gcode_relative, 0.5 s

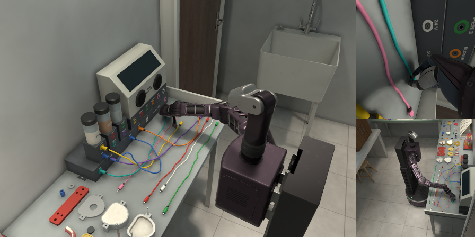R 633 -449 12, 13 -63 -76, 98 19 1, 4, tips 12 28 105, 13 52 107, 5 36 62, -8 33 56, -18 33 50. Base. Camera -82 630 1012, 41 -67 -62, -85 -52 0

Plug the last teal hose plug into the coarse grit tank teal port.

G91 G1 X0.0 Y0.0 Z0.0 A0.0 B0.0 C0.0 S0.4
M100 (thumb) 3.8 28.4 -13.7
M100 (index) 5.5 -25.7 -15.2
M100 (middle) 0.1 0.2 -5.7
M100 (ring) 0.1 0.0 -4.9
M100 (little) 0.1 0.6 -3.5
